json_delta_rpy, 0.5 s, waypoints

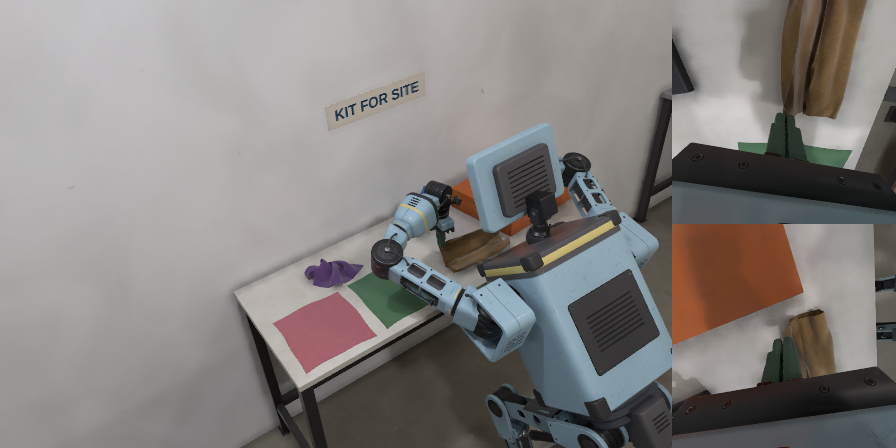R 480 -125 72, -1 -9 -100, -100 4 0, 2. L 499 95 79, 0 -4 -100, -99 15 -1, 1. Base. Camera -668 1016 1213, 75 -34 -56, -49 -86 -13

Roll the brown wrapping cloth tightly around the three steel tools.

{"right": {"position": {"x": -20.3, "y": 0.1, "z": 6.8}, "rotation": {"roll": -0.1, "pitch": 0.3, "yaw": 0.0}, "grip": 0.00}, "left": {"position": {"x": -16.0, "y": 1.8, "z": 9.9}, "rotation": {"roll": 0.0, "pitch": 0.1, "yaw": 0.1}, "grip": 0.00}, "base": {"forward": 0.1, "left": 0.0, "turn_left": 0.0}}
